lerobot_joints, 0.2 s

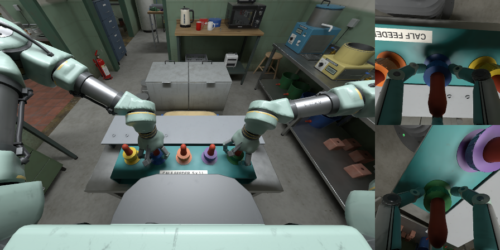R joints 104 48 -120 135 -121 83 -127, 351 -213 125, 0 0 -100, 99 17 0, 61, tips 0 -38 146, 34 19 147, -33 19 147. L joints 114 26 -131 133 -111 64 -154, 351 131 130, 0 0 -100, -55 84 0, 49, tips 0 32 145, 28 -16 145, -28 -16 145. Torso joints 369. Base. Head 0 50. Camera 102 -1 619, 64 0 -77, 0 -100 0
{"right_j1.pos": 104.3, "right_j2.pos": 47.6, "right_j3.pos": -120.0, "right_j4.pos": 135.3, "right_j5.pos": -121.1, "right_j6.pos": 82.6, "right_j7.pos": -126.8, "right_grip.pos": 43, "right_thumb_x.pos": 0.0, "right_thumb_y.pos": -38.1, "right_thumb_z.pos": 146.5, "right_index_x.pos": 33.5, "right_index_y.pos": 18.7, "right_index_z.pos": 146.7, "right_middle_x.pos": -33.4, "right_middle_y.pos": 18.8, "right_middle_z.pos": 146.5, "left_j1.pos": 113.8, "left_j2.pos": 26.3, "left_j3.pos": -130.6, "left_j4.pos": 133.0, "left_j5.pos": -110.9, "left_j6.pos": 63.8, "left_j7.pos": -154.1, "left_grip.pos": 34, "left_thumb_x.pos": 0.0, "left_thumb_y.pos": 32.3, "left_thumb_z.pos": 145.4, "left_index_x.pos": 28.0, "left_index_y.pos": -16.5, "left_index_z.pos": 145.2, "left_middle_x.pos": -27.6, "left_middle_y.pos": -16.4, "left_middle_z.pos": 145.2, "t1.pos": 368.6, "forward.pos": 0.0, "left.pos": 0.0, "turn_left.pos": 0.0, "pan.pos": 0.1, "tilt.pos": 50.0}

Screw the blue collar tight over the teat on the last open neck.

{"right_j1.pos": 104.2, "right_j2.pos": 47.6, "right_j3.pos": -120.0, "right_j4.pos": 135.3, "right_j5.pos": -121.0, "right_j6.pos": 82.6, "right_j7.pos": -126.8, "right_grip.pos": 43, "right_thumb_x.pos": 0.0, "right_thumb_y.pos": -37.8, "right_thumb_z.pos": 146.5, "right_index_x.pos": 33.6, "right_index_y.pos": 18.9, "right_index_z.pos": 146.7, "right_middle_x.pos": -32.8, "right_middle_y.pos": 18.6, "right_middle_z.pos": 146.5, "left_j1.pos": 114.0, "left_j2.pos": 26.1, "left_j3.pos": -131.0, "left_j4.pos": 132.8, "left_j5.pos": -110.7, "left_j6.pos": 63.1, "left_j7.pos": -157.4, "left_grip.pos": 24, "left_thumb_x.pos": 0.0, "left_thumb_y.pos": 18.3, "left_thumb_z.pos": 140.8, "left_index_x.pos": 8.2, "left_index_y.pos": -6.3, "left_index_z.pos": 137.5, "left_middle_x.pos": -7.2, "left_middle_y.pos": -6.1, "left_middle_z.pos": 136.4, "t1.pos": 368.6, "forward.pos": 0.1, "left.pos": 0.1, "turn_left.pos": 0.0, "pan.pos": 0.1, "tilt.pos": 50.0}
